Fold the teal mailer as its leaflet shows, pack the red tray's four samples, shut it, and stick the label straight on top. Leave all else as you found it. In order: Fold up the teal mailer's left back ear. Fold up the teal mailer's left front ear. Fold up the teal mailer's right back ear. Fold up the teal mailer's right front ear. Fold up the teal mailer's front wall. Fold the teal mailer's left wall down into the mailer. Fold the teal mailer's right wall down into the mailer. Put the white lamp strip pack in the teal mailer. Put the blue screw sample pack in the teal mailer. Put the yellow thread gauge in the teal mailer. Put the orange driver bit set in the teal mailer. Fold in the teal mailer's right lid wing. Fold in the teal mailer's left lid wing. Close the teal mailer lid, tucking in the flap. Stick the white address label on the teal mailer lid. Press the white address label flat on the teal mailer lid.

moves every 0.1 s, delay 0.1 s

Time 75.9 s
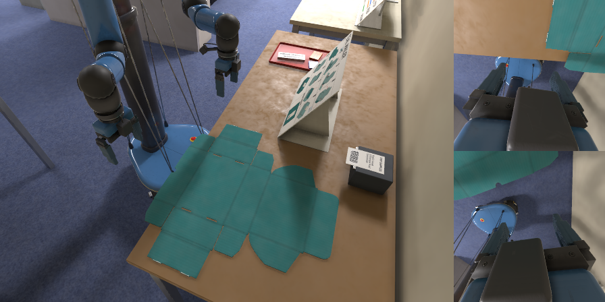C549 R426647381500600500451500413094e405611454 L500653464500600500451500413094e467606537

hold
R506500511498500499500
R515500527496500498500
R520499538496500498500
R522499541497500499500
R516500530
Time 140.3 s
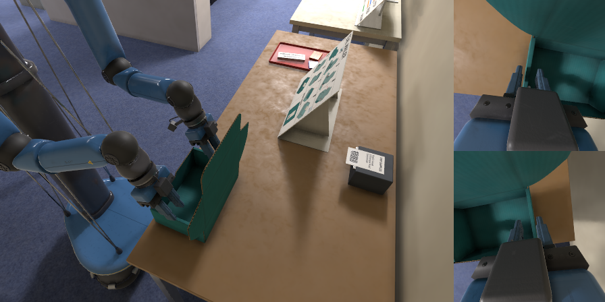C549 R464655340541590483460500408030e364626363 L489661392541590482460500408030e406626452

R485484549 L500500500
R484496551
R489501533
hold
hold
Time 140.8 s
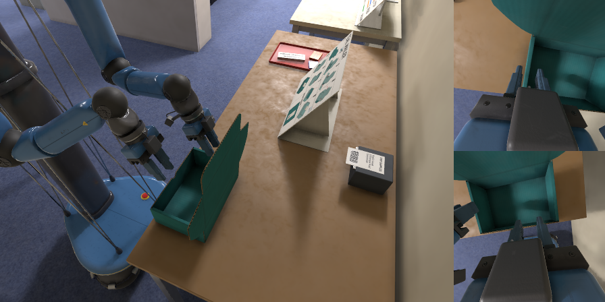C549 R457649361540590482460500408030e360627366 L489661392540590482460500408030e406626452

hold
R500500501500500500500
R500500501
L500500502
L499500502
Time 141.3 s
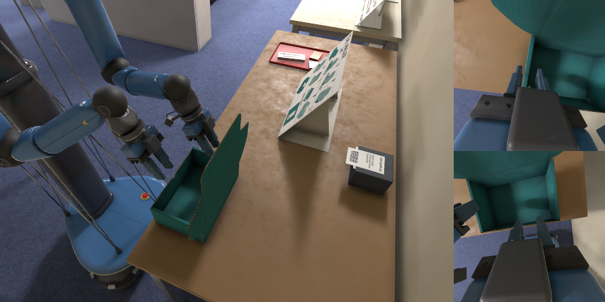C549 R457649362540590483460500408030e360627366 L489661392540590482460500408030e406626452

hold
hold
hold
B500501500
B502505501
B504512502
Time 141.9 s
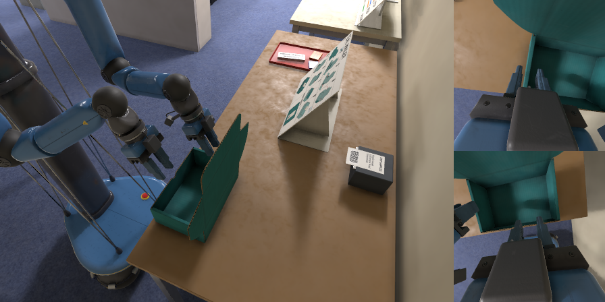C549 R457649362540590483460500408030e361627366 L489661393540590483460500408030e406626453

B506518503
B507524504
B509529505
B511535506
B513540507
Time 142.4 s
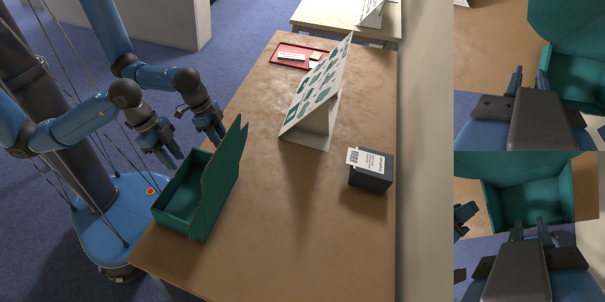C549 R465649372541590483461500408030e368627375 L497661403541590483461500408030e412626462

B514545508
B515549509
B517554510
B518557510
B518560511
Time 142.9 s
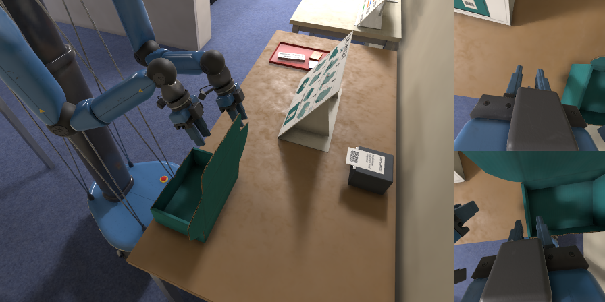C549 R484649396541590485464500407030e387627396 L515661428541590484464500407030e429626485

B519563511
B520565511
B521566512
B521568513
B521569512
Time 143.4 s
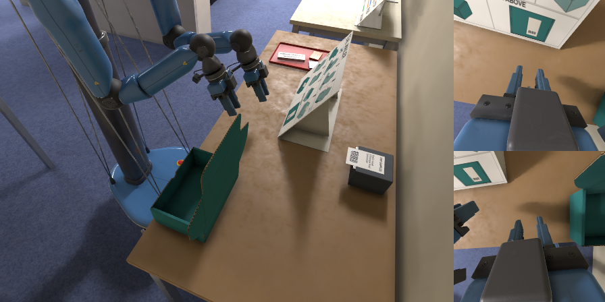C549 R509649430542590486468500405030e412627425 L538661464542590486468500405030e450626516

B521568512
B521568512
B521567512
B520565512
B519563511
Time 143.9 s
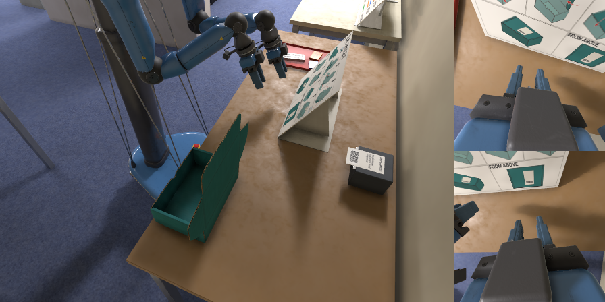C549 R536649472542590488473500404030e442627465 L564661507542590488473500404030e474626558

B519560510
B518557510
B517553510
L499499499 B515550509
B514545508
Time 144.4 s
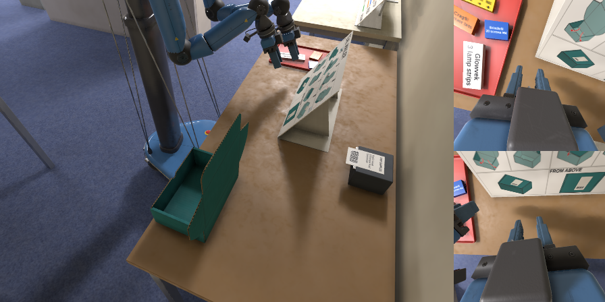C549 R556649504543590490477500403030e461627493 L582661541543590490477500403030e490626587

B513540507
B511535506
B509530505
B508524505
B506518504
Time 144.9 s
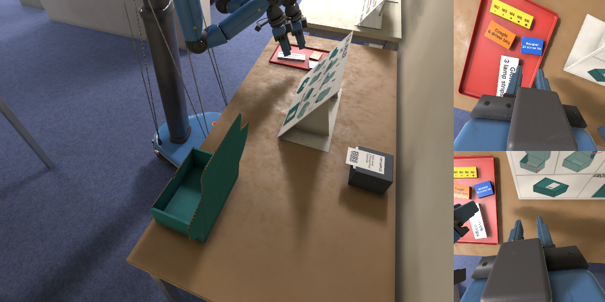C549 R566649524543590491479500402030e470627508 L592661561543590491479500402030e497626603

B504512502
B502506501
hold
hold
hold
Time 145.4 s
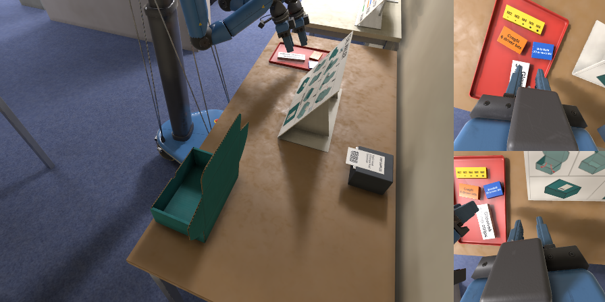C549 R570649530543590491480500402030e474627514 L594661567543590491480500402030e500626608

hold
hold
R507509523501500503540 L483489520500500501500
R513518544501501507540 L466477539499500502500
R515520552501501508540 L460473547499501502500
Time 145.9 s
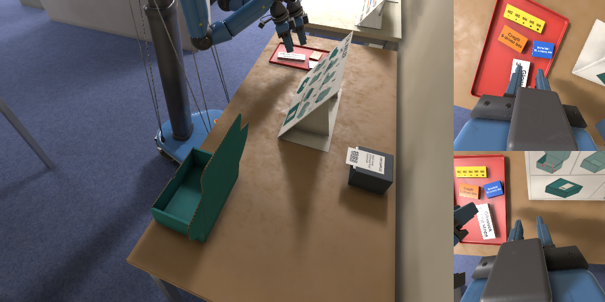C549 R571651534541591492480501402030e476627515 L592659570542590491480500402030e497627610

R514519553502500508540 L460473547499501502500
R515520552502500508528 L460473546499500503500
R515520551502501508500 L460473546500500503500
R515520551502501508500 L460474545500500503500
R514518548502500507500 L463475542500500503500
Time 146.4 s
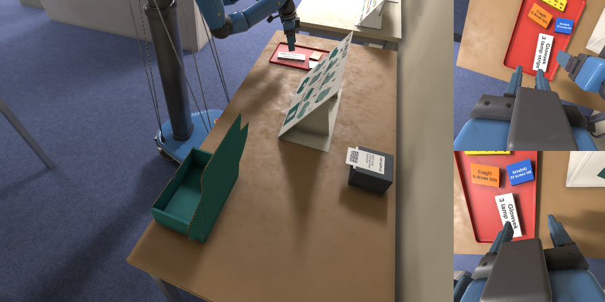C549 R580663565525597493478499402074e499618531 L567642598539592489479497402030e475627618

R508511530502500504500 L477484527
R503503510 L492495509
hold
hold
L500500500
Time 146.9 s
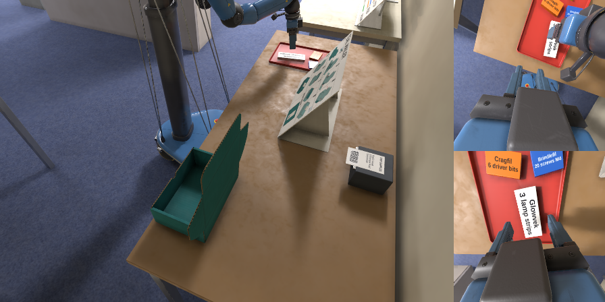C549 R583667576520598495478500403074e504614536 L559637607537592488479496402030e471627617

hold
R499499501
R498498501
hold
R499500500
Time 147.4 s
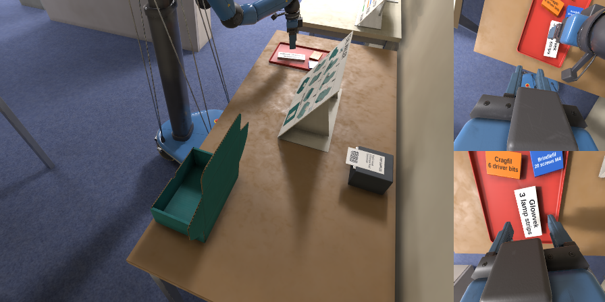C549 R583667576520598495478500402074e503615536 L559637607536592489479496402030e471627617

R499500500
hold
R500501500500500500496
R501512501
R501525501
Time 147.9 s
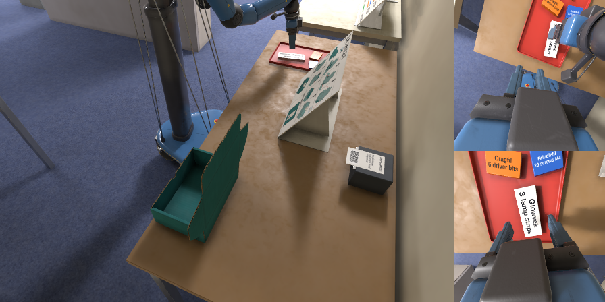C549 R583667576520598495478500402074e504614536 L559637607536592489479496402030e471627617

R501529501
R501527501
R501523501
R500519500
R499511500
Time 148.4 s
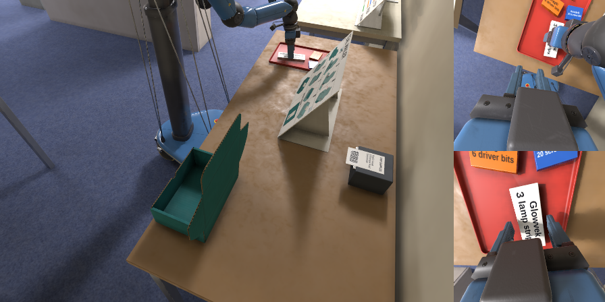C549 R583681576520598495478500402070e505614537 L559637607536592489479496402030e471627617

hold
R500500500
R500500500500500500460
R500500500500500500460
R500499500500500500460
hold
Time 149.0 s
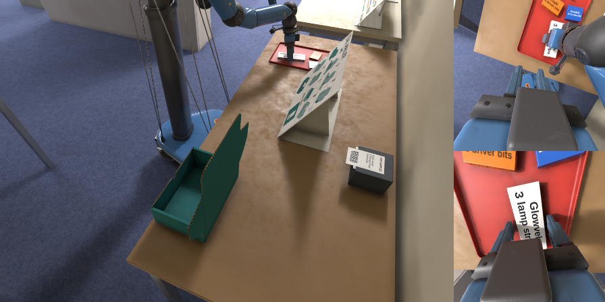C549 R583684576520598495478500402070e505614537 L559637607536592489479496402030e471627617

R500500500500500500460
R500500500500500500490
R500499500500500500490
R500489500500500500490
R500478500500500500490
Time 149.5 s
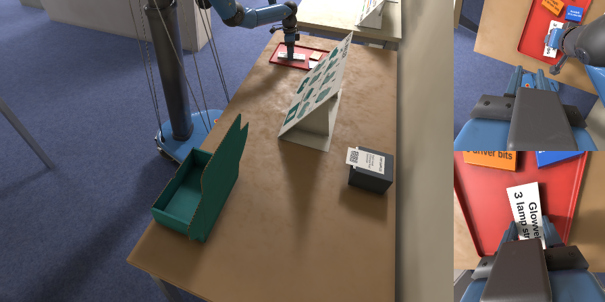C549 R583682576520598495478500402052e505614537 L559637607536592489479496402030e471627617

R499472500
R499472499
R500482500
hold
hold
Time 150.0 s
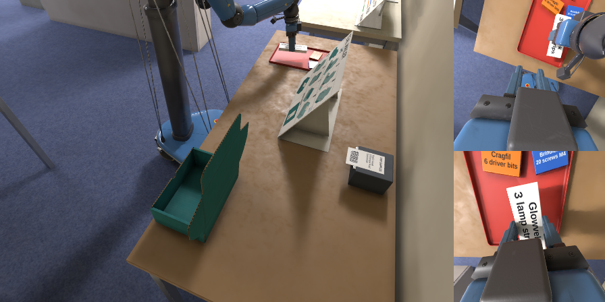C549 R583671576520598495478500402052e504614536 L559637607537592489479496402030e471627617

hold
R490498475 L516509483502515501538
R478497450 L531519466503529501500
R473498440500499501500 L537523459504533501500
R474498439500499502500 L537522458504534502500
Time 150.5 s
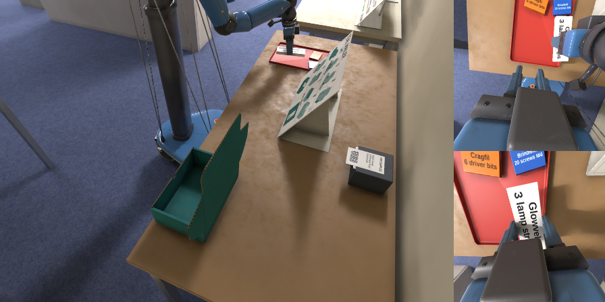C549 R577671563520598496478500402052e497619529 L568642598531593482453499412030e479628617

R474498440 L537522459504534502500
R474498442 L537522461504534501500
R474498442499499501500 L537522461504534501500
R474498442 L537522461504534501500
R474497441500499501500 L537522460504534501500
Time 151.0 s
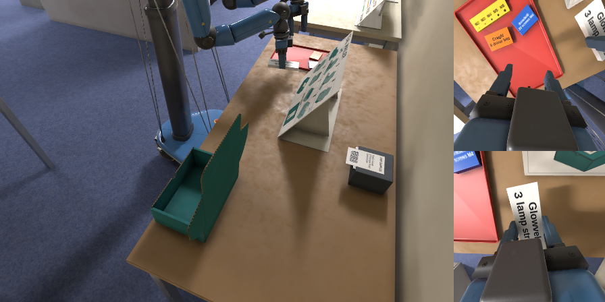C549 R563669530518598497480500402052e478627514 L589655576513596475409502458068e505625611

R476498444 L536521460504533501500
R484499466499500501500 L534520463503531501500
R494500489 L532518467503529501500
R499500499499500501500 L523513477502521501500
L511505490501509500500
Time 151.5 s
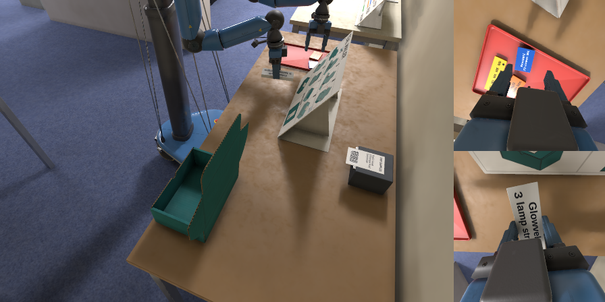C549 R555669512517598496480500402052e467628511 L607666556496598479401499516068e532612598

L502501498500502499500
L499499500
hold
hold
L500514501500499500493
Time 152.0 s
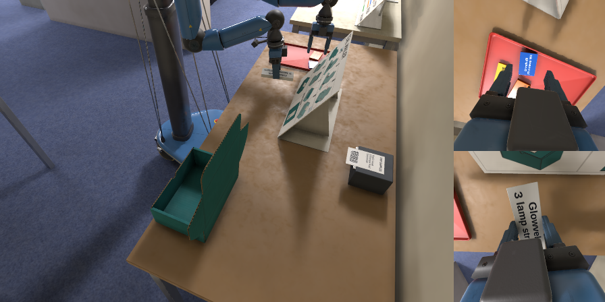C549 R555669512517598496480500402052e467628511 L608667555496598480402500520068e536609596

L499528501500497500500
L498530501
L499526501500498500500
L500522500
L500518500500500499500
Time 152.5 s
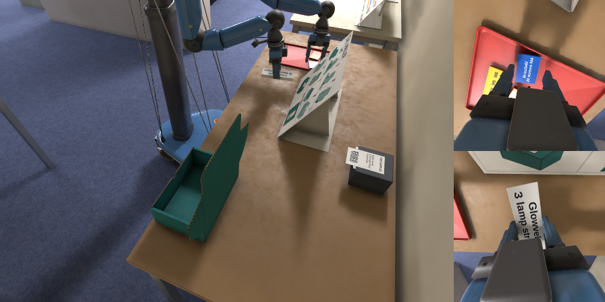C549 R555669512517598496480500402052e467628511 L608681555496598480401499516061e537609596

L499511500
hold
hold
L500499500500500500460
L500500500500500500460
L500500500500500500460
